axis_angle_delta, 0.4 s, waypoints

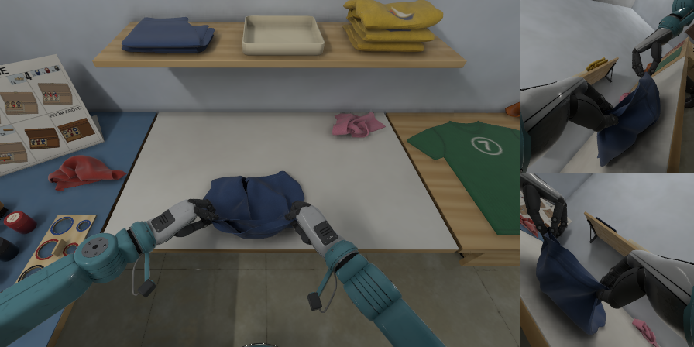R 419 -74 107, 62 33 -71, 63 33 70, 0, tips 15 34 123, 22 48 125, 5 46 124. L 418 114 108, 45 -54 -72, -45 55 -70, 0, tips 15 -36 125, 21 -50 125, 5 -48 126. Base. Head 0 50. Camera 130 0 606, 65 0 -76, 0 -100 0

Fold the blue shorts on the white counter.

right position: 3.8 -1.2 4.6; rotation: 0.07 -0.06 -1.00 3.0; thumb: 0.2 2.1 -0.8; index: -0.4 -1.6 -0.8; middle: 0.0 -0.5 -0.3
left position: 3.8 -1.1 4.7; rotation: -0.57 -0.39 0.72 0.4; thumb: 0.3 -2.5 -1.1; index: -0.2 1.8 -0.8; middle: -0.1 0.7 -0.5
base: 0.0 0.0 0.0
head: 0.0 -0.1
